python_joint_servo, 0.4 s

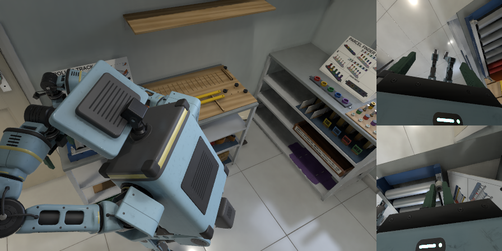R joints 123 13 -79 43 -98 98 -15, 690 -174 889, 0 0 -100, 71 -71 0, 17. L joints 153 35 -86 109 -59 101 -101, 413 129 1066, 0 0 -100, 0 -100 0, 110. Torso joints 316. Base. Camera -164 510 1880, 16 -64 -75, -95 -31 7
right.servo_j([2.155, 0.228, -1.374, 0.752, -1.710, 1.709, -0.270])
right.gripper.move(0.017)
left.servo_j([2.678, 0.603, -1.497, 1.904, -1.025, 1.766, -1.769])
left.gripper.move(0.110)
torso.move(0.316)
base.move(0.000, 0.000, 0.000)

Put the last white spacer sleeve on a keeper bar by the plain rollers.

right.servo_j([2.141, 0.228, -1.378, 0.753, -1.714, 1.696, -0.270])
right.gripper.move(0.009)
